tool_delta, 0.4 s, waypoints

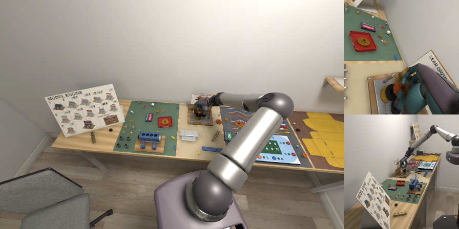R 203 773 657, -2 100 1, -65 -2 76, 7, tips 18 32 106, 19 61 108, 7 45 63, -11 43 56, -22 42 51. Base. Camera 879, 0 78 63, 100 0 0

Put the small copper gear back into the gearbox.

R499499525500500499493t500507497i500493496r500500500l500500500 B500500500
